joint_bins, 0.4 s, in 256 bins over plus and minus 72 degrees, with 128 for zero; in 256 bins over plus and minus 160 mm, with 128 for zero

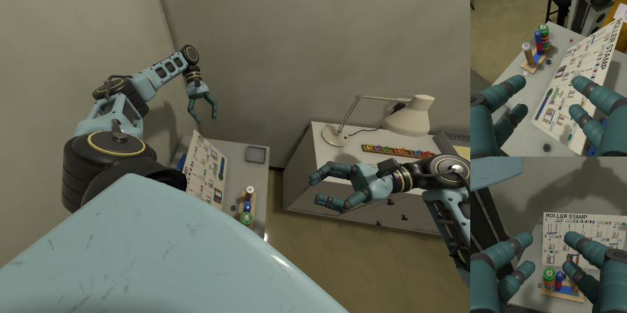R joints 46 37 -50 101 -53 89 -165, 337 -25 474, -62 71 -34, 75 66 0, 32, tips 19 -24 131, 19 24 131, -19 24 131, -19 -24 131. L joints 48 67 -46 59 112 -115 -34, 393 431 386, -35 -65 -68, -88 48 -1, 48, tips 19 32 131, 19 -32 131, -19 -32 131, -19 32 131. Torso joints 911. Base. Head 39 58. Camera 107 46 837, 41 34 -85, 63 -77 0

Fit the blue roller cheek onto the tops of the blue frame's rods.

128 128 128 128 128 128 128 74 128 128 128 128 128 128 128 128 128 128 128 128 134 131 116 112 106 137 90 110 128 128 128 128 128 128 128 128 128 128 128 128 128 128 128 128 128 128
